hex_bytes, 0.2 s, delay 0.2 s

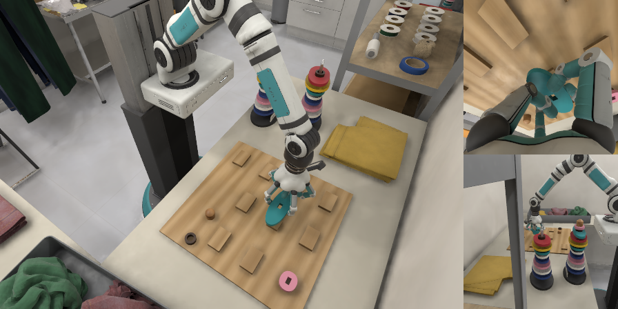R 174 768 480, -3 100 -4, -55 -5 -83, 76, tips 0 28 100, 26 -8 108, 34 44 146, -34 42 147, -26 -8 108. Base. Camera 842, 0 76 65, 100 0 0

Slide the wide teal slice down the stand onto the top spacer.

7896896457FA80D7BD9D0800800800800800800800800800800800800800800800800800800
